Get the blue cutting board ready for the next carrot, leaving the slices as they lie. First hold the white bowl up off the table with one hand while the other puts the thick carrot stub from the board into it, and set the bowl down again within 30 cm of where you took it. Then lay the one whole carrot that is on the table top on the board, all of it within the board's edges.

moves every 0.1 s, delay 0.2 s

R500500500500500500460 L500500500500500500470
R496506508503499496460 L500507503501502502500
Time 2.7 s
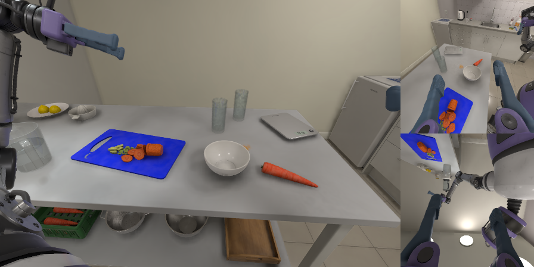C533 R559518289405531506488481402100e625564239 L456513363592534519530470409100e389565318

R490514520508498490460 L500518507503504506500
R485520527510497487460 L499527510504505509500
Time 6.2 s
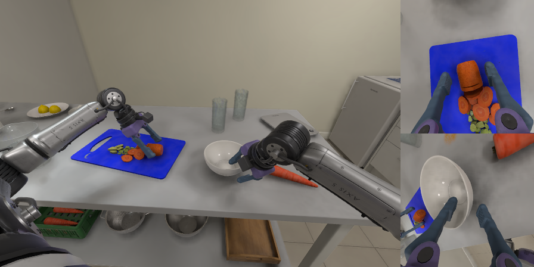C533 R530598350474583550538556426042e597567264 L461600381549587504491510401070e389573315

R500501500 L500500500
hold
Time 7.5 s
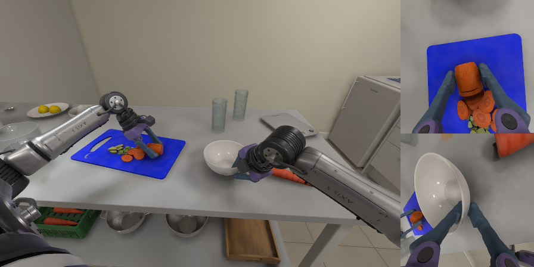C533 R530600351475583549538555426004e596567264 L462600381549587504491510401046e390572316

R500486500 L515458495500508500500
R500482500502500501500 L521458494500509500500
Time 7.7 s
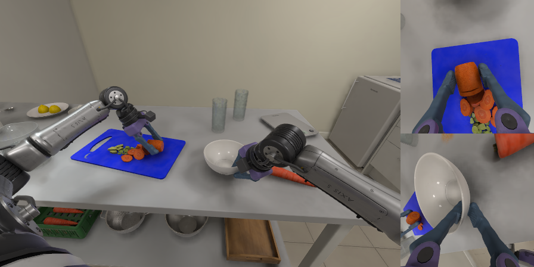C533 R530598351475583549538555426004e596566265 L464593380549587503489510401046e391569319

R500480499 L526462492500510500500
R500480499502500501500 L530464491500510499500
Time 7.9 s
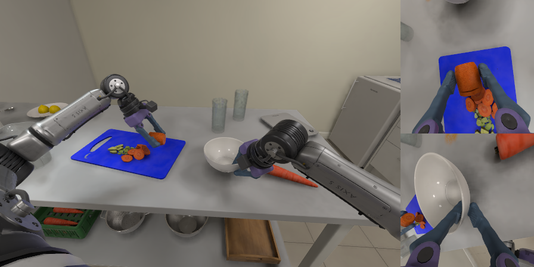C533 R530595351474583550538556426004e597564265 L467584379549587500483510402046e394566324

R500480500502500501500 L533465491500509499500e528493524
R500481500502500501500 L536470490500509499500e525486522
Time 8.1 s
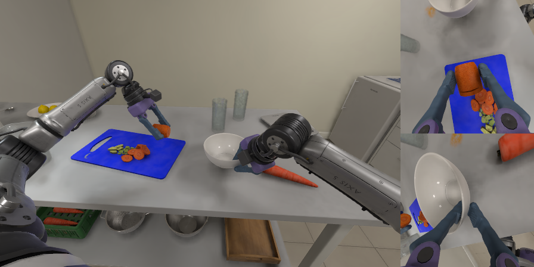C533 R530590350474582550538557427004e597562265 L474576377549587496475510404046e401566329

R500483500502500501500 L539476488501509499500e526487520
R500489500 L542484487501509499500e530492519
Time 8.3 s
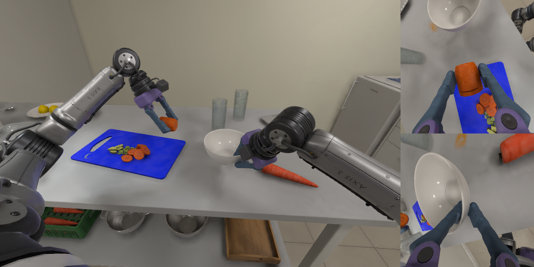C533 R530586351474582551537558427004e597560265 L481569375549587493469510406046e407563335

R500494500 L544491488500509500500e531492517
L545497488500509500500e531493515
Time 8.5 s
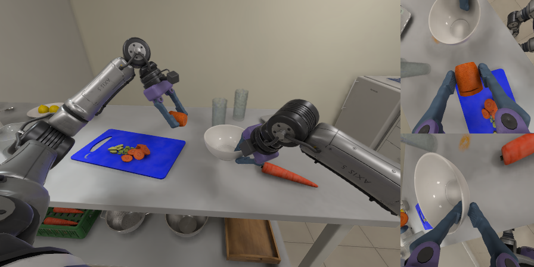C533 R530583351473581552537558428004e597559266 L490564373548587490462510408046e413561339

L545501487500509499500
L544503487500509499500
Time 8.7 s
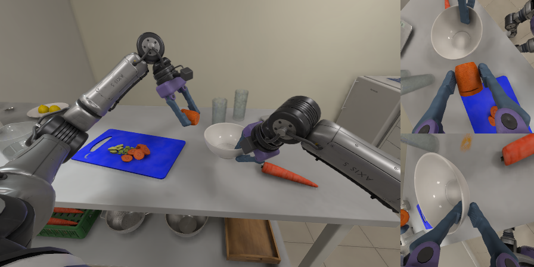C533 R530582351473581552537558428004e597559266 L500563370547587486455510411046e421560342

L540503489500508499500
L528502492500505500500
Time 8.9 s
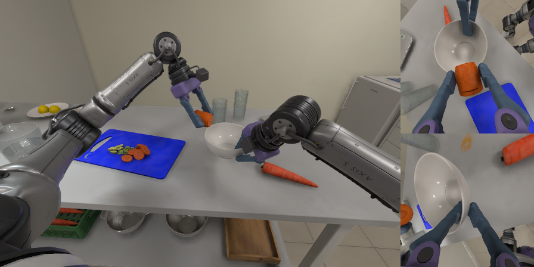C533 R530582351473581552537558428004e597559266 L511563367546587483449510415046e429560345

L514500495500503500500
L504499498
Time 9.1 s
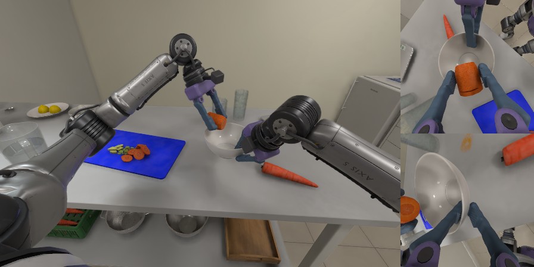C533 R530582351473581552537558428004e597559266 L519564365545587480444510418046e435560346

hold
hold
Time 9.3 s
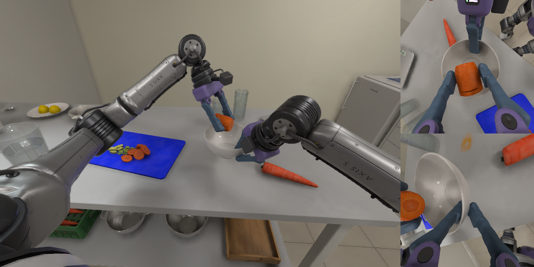C533 R530582351473581552537558428004e597559266 L521564364544587479443510419046e436560347

L500500500
hold
L502512499
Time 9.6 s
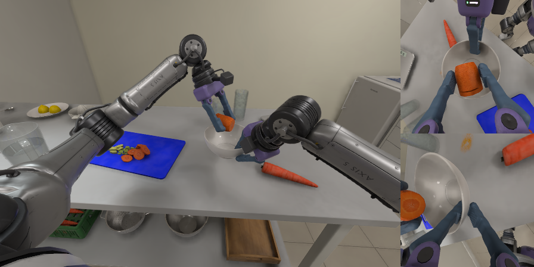C533 R530582351473581552537558428004e597559266 L521564364545587479443510419046e436560347

L506531497
L508539497
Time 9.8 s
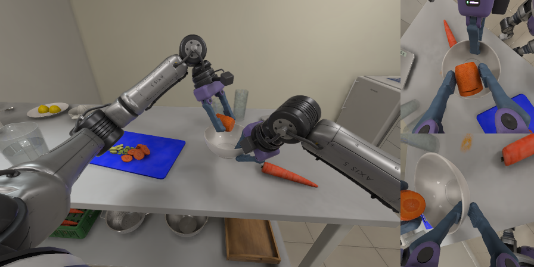C533 R530582351473581552537558428004e597559266 L522566364545587479443510419046e436561346

L507536497
L505525498
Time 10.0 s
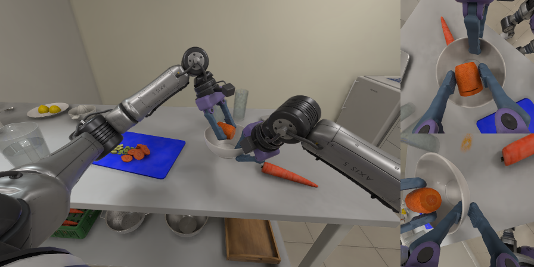C533 R530582351473581552537558428004e597559266 L523575363545587479443510419046e435565345

L503512499
L501505499
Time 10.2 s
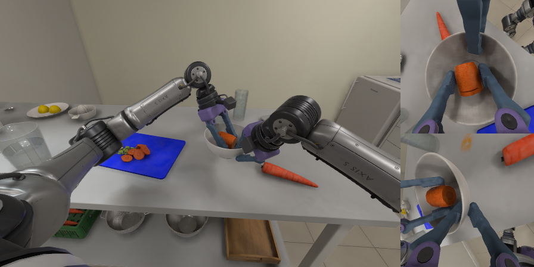C533 R530582351473581552537558428004e597559266 L525582363545587479443510419046e434568344

hold
hold
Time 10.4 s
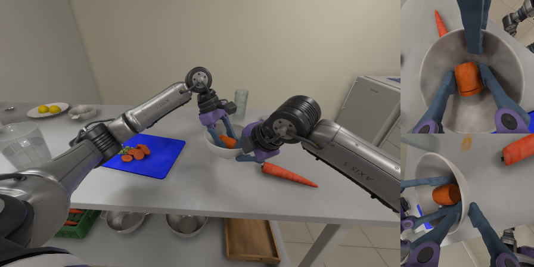C533 R530582351473581552537558428004e597559266 L525583363545587479443510419046e434569344

L500499500500500500514
L500500500
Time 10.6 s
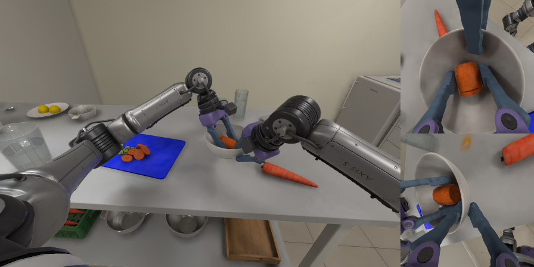C533 R530582351473581552537558428004e597559266 L525583363545587479443510419046e434569344

hold
hold
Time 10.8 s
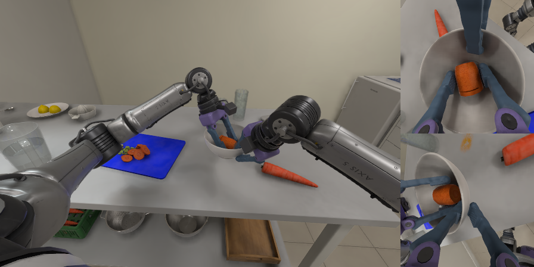C533 R530582351473581552537558428004e597559266 L525583363545587479443510419060e434569344

hold
L498491500
L495478502
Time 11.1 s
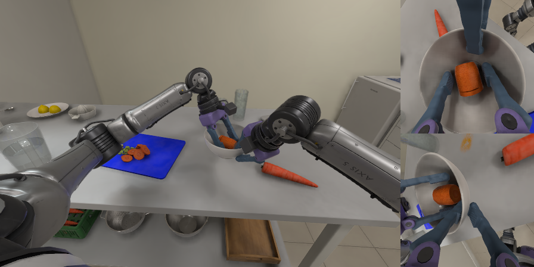C533 R530582351473581552537558428004e597559266 L525583363545587479443510419060e434569344

L493469503
L493466503
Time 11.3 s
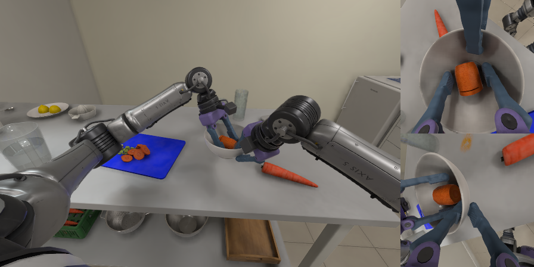C533 R530582351473581552537558428004e597559266 L524580363545587479443510419060e434567345

R494504503 L494466502
R485514509501500500500 L496468501
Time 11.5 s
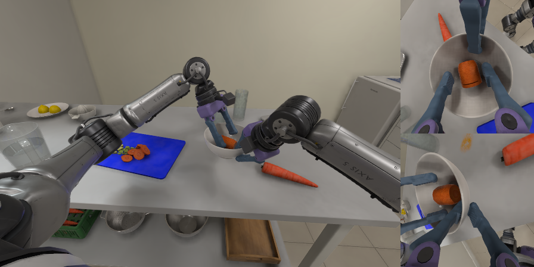C533 R530582351473581552537558428004e597559266 L523573364545587479443510419060e435563346

R480523512501500499500 L497477501
R482529511501500498500e479513507 L498490501e499492501
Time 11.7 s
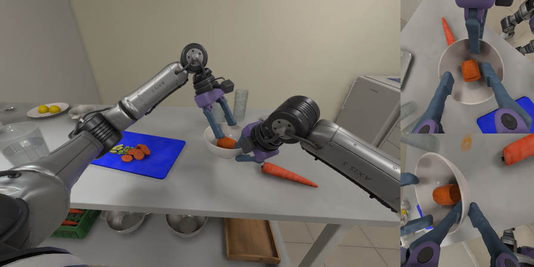C533 R528584352473581552537558428004e594560267 L521565364545587479443510419060e436560347

R487527507 L500498500
R493522503501500500500
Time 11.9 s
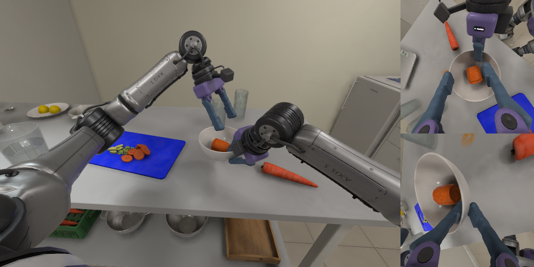C533 R523590355475582552538558428004e589562269 L521561364545587479443510419060e436558347

R497515501501500500500
R499508500
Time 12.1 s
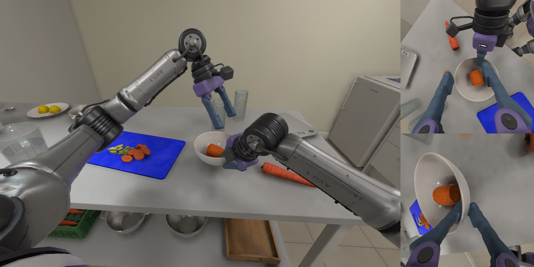C533 R521596356475582552538557428004e588565269 L521561364545587479443510419060e436558347

R500502500
hold
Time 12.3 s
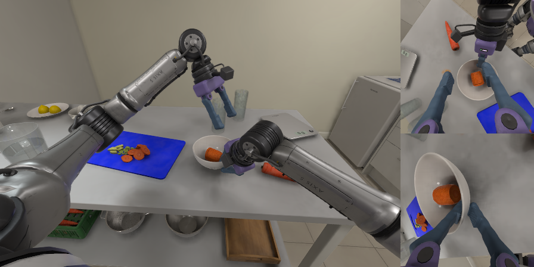C533 R520600356476582552539557428004e587566269 L521561364545587479443510419060e436558347

hold
hold
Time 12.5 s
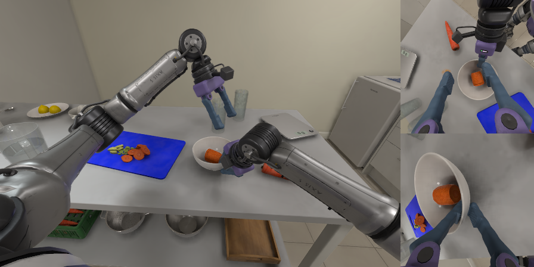C533 R520600356476582552539557428004e587566269 L521561364545587479443510419060e436558347

R500500500500500499530
hold
